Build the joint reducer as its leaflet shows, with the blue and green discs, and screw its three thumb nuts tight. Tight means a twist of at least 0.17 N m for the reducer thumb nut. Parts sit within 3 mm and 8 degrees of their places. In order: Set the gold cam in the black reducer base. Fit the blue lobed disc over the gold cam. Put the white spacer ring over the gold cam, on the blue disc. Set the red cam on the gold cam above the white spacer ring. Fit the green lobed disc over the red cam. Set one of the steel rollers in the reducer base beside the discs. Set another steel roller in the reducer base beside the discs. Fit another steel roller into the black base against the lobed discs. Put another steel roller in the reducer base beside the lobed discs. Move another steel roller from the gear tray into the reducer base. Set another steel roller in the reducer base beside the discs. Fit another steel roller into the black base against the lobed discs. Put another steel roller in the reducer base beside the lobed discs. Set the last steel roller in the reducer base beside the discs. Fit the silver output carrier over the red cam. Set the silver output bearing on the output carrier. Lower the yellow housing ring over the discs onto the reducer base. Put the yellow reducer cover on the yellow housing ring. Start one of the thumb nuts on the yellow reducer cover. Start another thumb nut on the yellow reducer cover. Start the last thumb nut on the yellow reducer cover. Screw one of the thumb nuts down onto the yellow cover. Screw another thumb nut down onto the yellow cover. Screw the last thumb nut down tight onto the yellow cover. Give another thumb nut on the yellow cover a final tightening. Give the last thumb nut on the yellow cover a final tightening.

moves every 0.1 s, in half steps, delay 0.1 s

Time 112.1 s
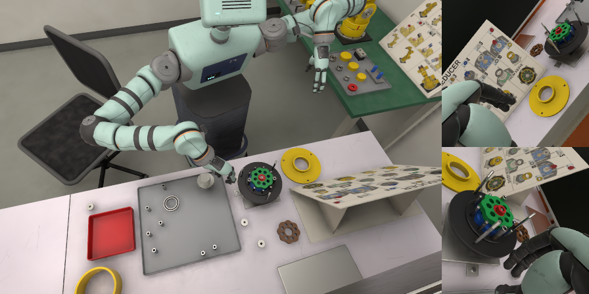C560 R503680327503600497589496454018t513524604i520555605m506555606e409648353 L581649404500600500488500599081t513510603i518411604m503410605e626627481

R397516502502514504500
R395516503502514504500
R395514503503514503500
R397514502503514501500e481416582
R399514502503514501500
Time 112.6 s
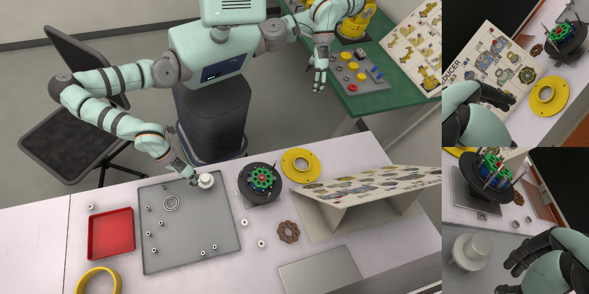C560 R474685327501600499582498443019t513524604i520555605m506555606e392627377 L581649404500600500488500599081t513510603i518411604m503410605e626627481

R406514503502514504500
R432520503502510504500
R460522502501506502500
R481512502
hold
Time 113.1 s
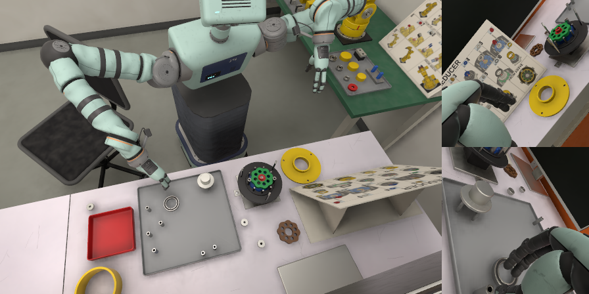C560 R454691328500600500576499435019t513524604i520555605m506555606e390616391 L581649404500600500488500599081t513510603i518411604m503410605e626626481

hold
hold
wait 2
R501498502
hold
hold
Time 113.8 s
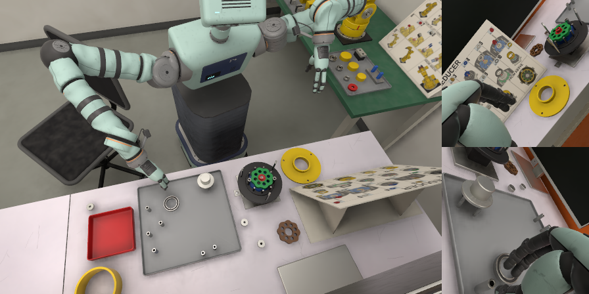C560 R453691328500600500575500434019t513524604i520555605m506555606e390616391 L581649404500600500488500599081t513510603i518411604m503410605e626626481

hold
R499516503t500497500i500503500m500503500
R500536504
R501538502t500498500
R501530502
R499516503
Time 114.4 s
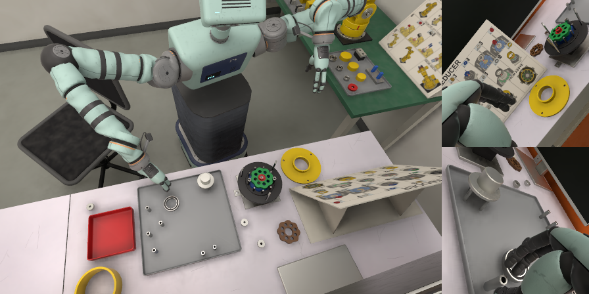C560 R453698328500600500575500434024t512521604i520557605m506558606e391617388 L581649404500600500488500599081t513510603i518411604m503410605e626626481

hold
hold
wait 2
Rt500506500i500495500m500494500
R499496503500498500500
Ri500495500m500494500
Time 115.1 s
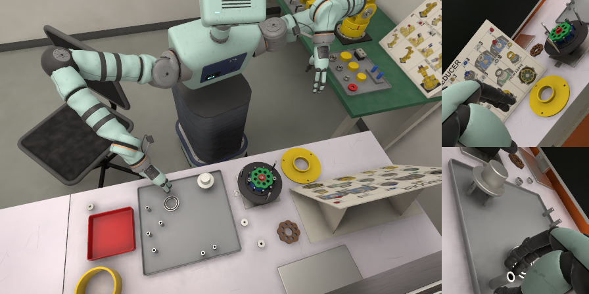C560 R453700328500600500575500434022t512522605i520557605m506557606e391618387 L581649404500600500488500599081t513510603i518411604m503410605e626626481

R498496501500500500500t500505500i500495500m500494500
Rt500504500i500495500m500494500
Rt500504500i500494500m500494500
Rt500505500i500494500m500494500
Rt500501499i500498499m500498499
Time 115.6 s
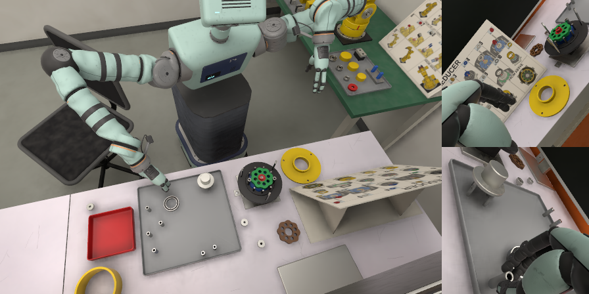C560 R453700328500600500576500435007t513529605i520549606m506548606e391618387 L581649404500600500488500599081t513510603i518411604m503410605e626626481

R499496503t501507498i499498499m499497498
R501492502t501512496i499496498m499495497
R503470501t502515495i499494498m499494497
R507448501
R530434500500492500500i498492497m500493497
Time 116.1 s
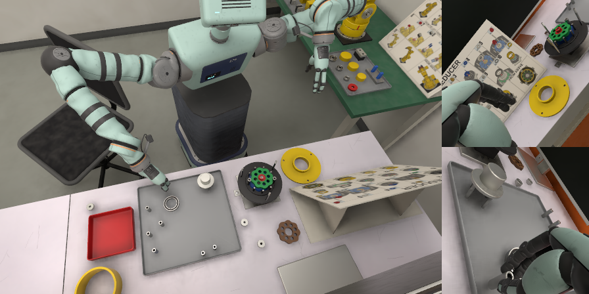C560 R454697328500600500576500435003t513531604i520548606m505546605e391617388 L581649404500600500488500599081t513510603i518411604m503410605e626626481

R555432496499486498500
R577448493499480498500t501512496
R594464491499476498500
R598472491499476498500
R598474491498476496500
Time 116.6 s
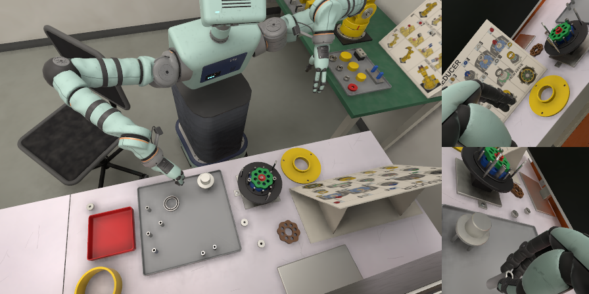C560 R470683326500600500585500447003t513531604i520548606m506545606e391625379 L581649404500600500488500599081t513510603i518411604m503410605e626626481

R598472491498474496500e557590404
R599472493497474499500e574566412
R600472495497476499500e586554420
R599474493497476497500e593540432
R600474490497476497500t500513495m499494497e599530441
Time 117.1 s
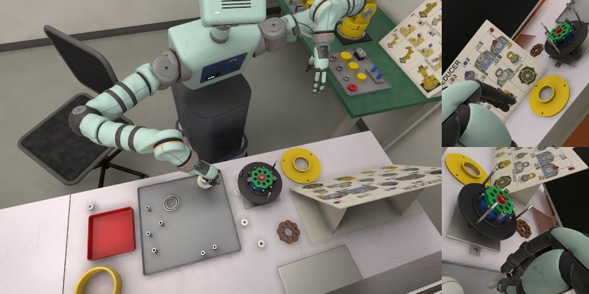C560 R498676323502600499595498468003t513531604i520548606m506545605e407646355 L581649404500600500488500599081t513510603i518411604m503410605e626627481

R598470491497476497500
R597474494497476497500
R596474492497476497500
R590486492497476499500
R577498493497480497500
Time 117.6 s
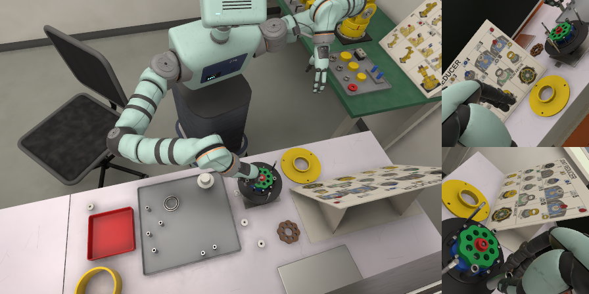C560 R526670320504600499600496491002t513531604i520548606m506545605e435650342 L581649404500600500488500599081t513510603i518411604m503410605e626627481

R548516495498488496500
R516530497
R500522500
hold
hold
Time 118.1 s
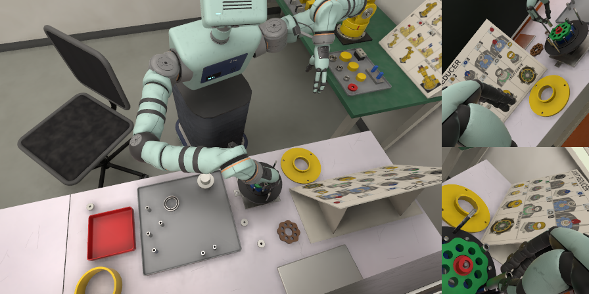C560 R538675318505600499600495502002t513531604i520548606m506545605e447654341 L581649404500600500488500599081t513510603i518411604m503410605e626627481

hold
hold
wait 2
R496498500
hold
R498496501
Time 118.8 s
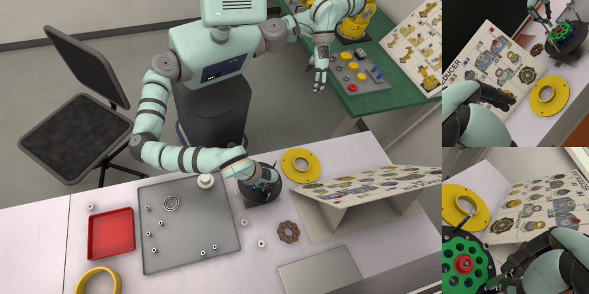C560 R537675318505600498600495501002t513531604i520548606m506545605e447654341 L582649404500600500488500599081t513510603i518411604m503410605e626627481

hold
hold
R498504501497500497500
R497510499496500495500t499513495
R497510499498500496500
R498504501
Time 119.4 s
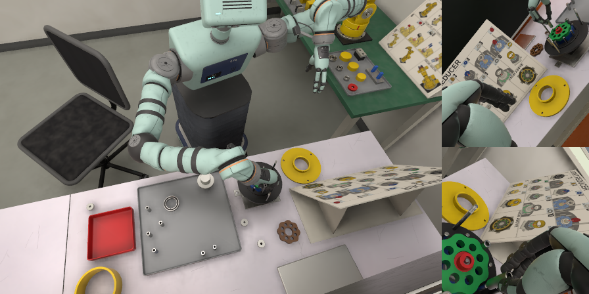C560 R537676318507600497600493501002t513531604i520548606m506545605e446656341 L582649404500600500488500599081t513510603i518411604m503410605e626627481

R499500503
hold
R499500503
R499504503
R499510503
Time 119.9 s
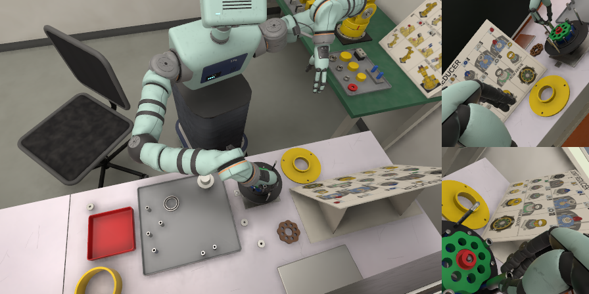C560 R537677318507600497600493501002t512531604i520548606m506545606e446657341 L581649404500600500488500599081t513510603i518411604m503410605e626627481

R499514503
R498516501
R498516501
hold
R496500502
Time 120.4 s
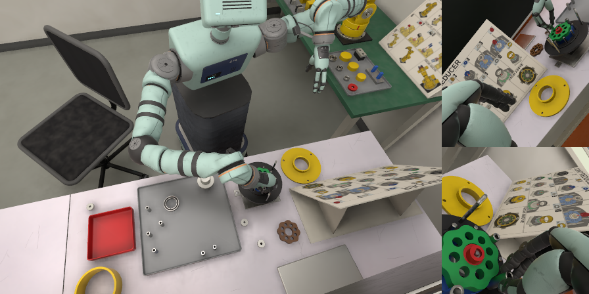C560 R537682318507600497600493501002t512531604i520548605m506545606e445659341 L581649404500600500488500599081t513510603i518411604m503410605e626627481

hold
hold
Rt500509497i499494498m499495498
Rt500503499i500498499m500498499
Rt500499500i500501500m500501500
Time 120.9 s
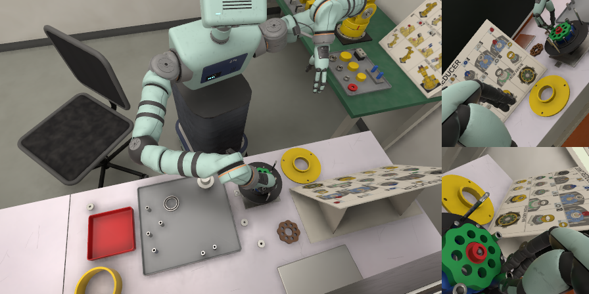C560 R537682318507600497600493501002t512531604i520548606m505545606e445659341 L582649404500600500488500599081t513510603i518411604m503410605e626627481

Rt500499500i500502500m500502500
Rt500498500i499502500m500502500
R499498503499498498500t500498500i499502500m500502500
R499496503t500494500i500505500m500507500
R498490501500502500500t500494500i500506500m500508499
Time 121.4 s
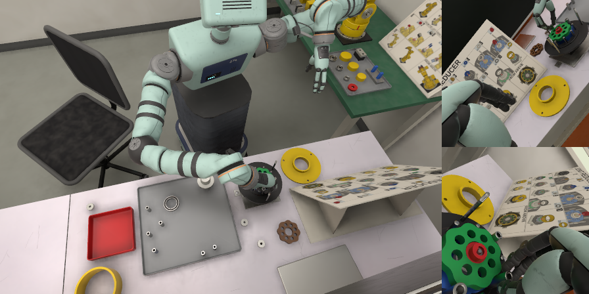C560 R537682318508600497600492502008t512529604i520551606m505548606e445660341 L581649404500600500488500599081t513510603i518411604m503410605e626627481

R496470502t500496500i500504500m500506499
R489452500500502500500
R464450491500508500500t501500500
R435462484503516501500
R416486481503520501500
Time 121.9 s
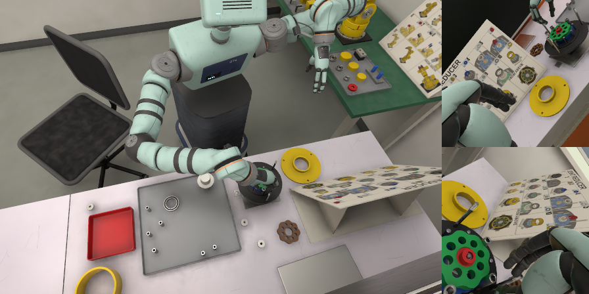C560 R534674317508600496600492498019t512524604i520556606m505555605e442655341 L582649404500600500488500599081t513510603i518411604m503410605e626627481

R408508478503522503500
R407518476503524503500
R407518476503524503500
R407518476503524503500
R407518476501524502500
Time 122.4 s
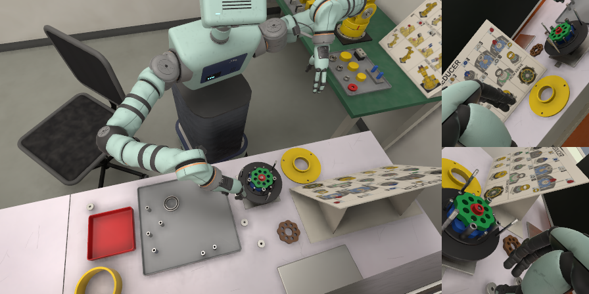C560 R509676311505600498597494477019t513524604i520556606m505555605e421653347 L581649404500600500488500599081t513510603i518411604m503410605e626627481

R407520476502522504500
R407518476503522503500
R407518476503524503500
R407518476502524504500
R407518476502524504500
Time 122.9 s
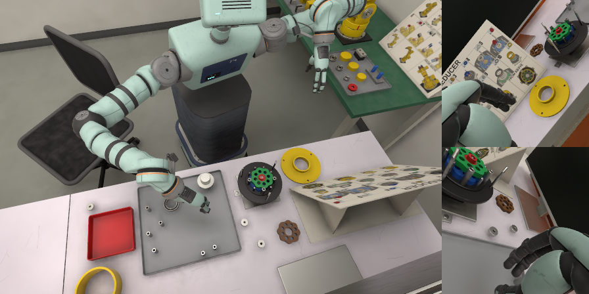C560 R484682304503600499590497456019t513524604i520556606m505555605e404649358 L581649404500600500488500599081t513510603i518411604m503410605e626627481

R407518476501524502500
R411518479501522502500
R418516481502520504500
R440518486502514504500
R467522494499508503500
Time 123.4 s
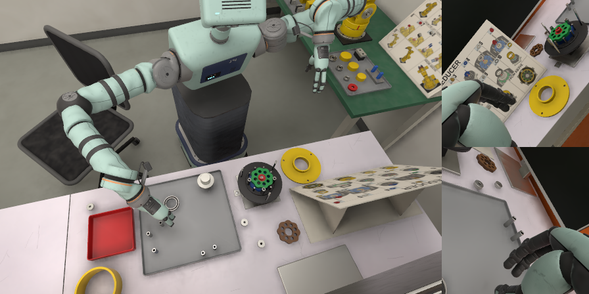C560 R459688297501600500578499437019t513524604i520556606m505555605e394641368 L581649404500600500488500599081t513510603i518411604m503410605e626627481

R487514499
R496502502
hold
hold
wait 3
R502496504
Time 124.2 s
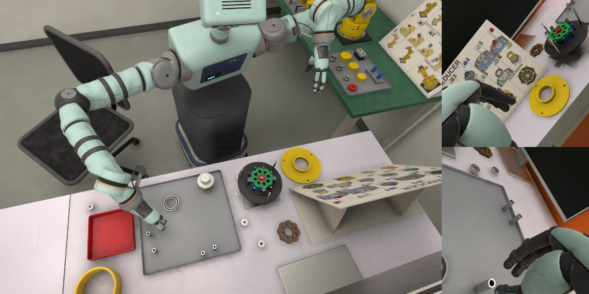C560 R455691296500600499576500435019t513524604i520556606m505555605e393640369 L581649404500600500488500599081t513510603i518411604m503410605e626627481

hold
hold
hold
R500516504t500497500i500502500m500502500
R500536504
R499538503
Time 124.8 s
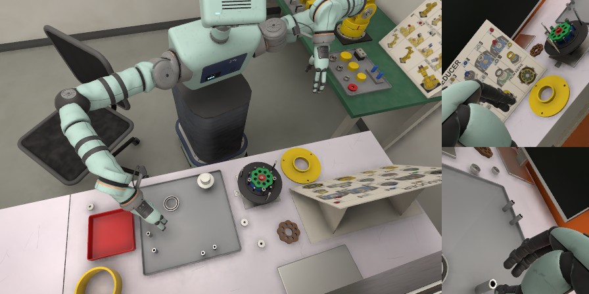C560 R455693296500600499576500435020t513523604i520556606m505556605e393640369 L581649404500600500488500599081t513510603i518411604m503410605e626627481

R499530503500502500500t500499500
R499516503
R501502502500500500500
hold
hold
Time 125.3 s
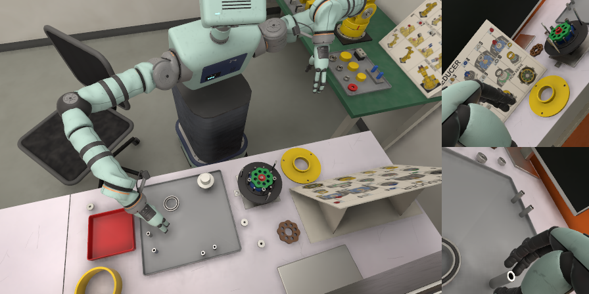C560 R455700296500600500575500434024t513521604i520557606m505557605e393643368 L581649404500600500488500599081t513510603i518411604m503410605e626627481

Rt500503500i500496500m500498500
R499496503500498500500t500505500i500494500m500496500
Rt500505500i500494500m500496500
R499496503500502500500t500504500i500494499m500495500
Rt500504500i500494499m500495500
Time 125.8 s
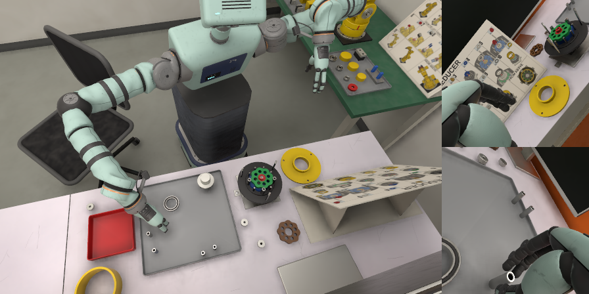C560 R455700296500600500576500435015t513525604i520552606m505554605e393643368 L581649404500600500488500599081t513510603i518411604m503410605e626627481

R499496503500500500500t500504500i500494500m500495500
Rt500504500m500495500
Rt500504500i500495500m500495500
Rt500502499i500499499m500499499
R502492504t500508497i499497498m500498498
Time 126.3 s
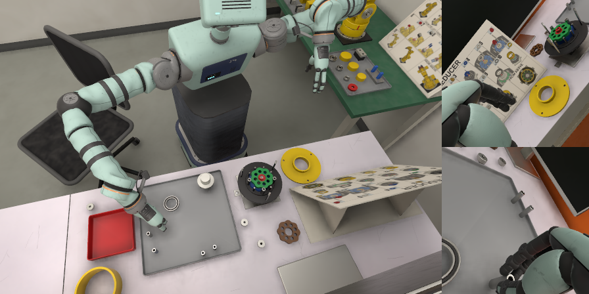C560 R455700296500600500576500434005t513528605i520545606m506548606e393643368 L581649404500600500488500599081t513510603i518411604m503410605e626627481

R510476509500498500500t501513495i499496498m499496497
R521460515499496498500t501513495m499494497
R547454528499492498500t501511496i499496498m499493497
R567454541497488499500m500492497
R578454545497486499500t500509497
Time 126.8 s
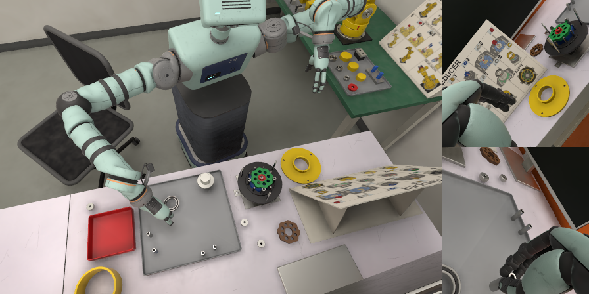C560 R463692300500600500578499438001t514532603i520543604m505549605e394641368 L581649404500600500488500599081t513510603i518411604m503410605e626627481

R580454544499486498500i499497499e518510477
R578454545498486496500
R579452547498486496500
R579454547499486498500
R580454546499486498500
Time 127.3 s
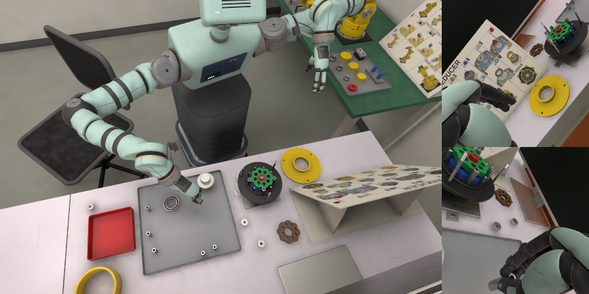C560 R485680312502600498586497449001t514532603i519543604m505549605e399643362 L581649404500600500488500599081t513510603i518411604m503410605e626626481

R580454546498486496500
R579454547498486496500
R579454547497486499500
R579454547497486499500
R580454544498486496500t499510497m499491496
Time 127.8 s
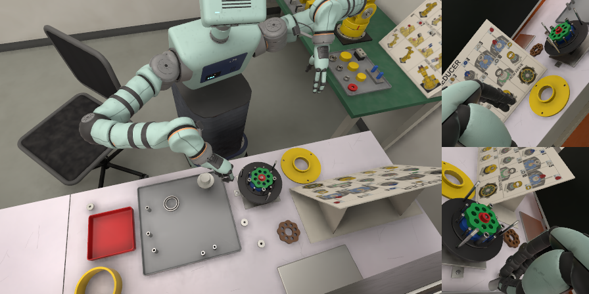C560 R507668325504600496592495460001t514532603i519543604m505549605e413646351 L581649404500600500488500599081t513510603i518411604m503410605e626626481

R580458544498486496500
R579470547497486497500
R576490546497486497500
R559526536499490498500
R538556523499494498500
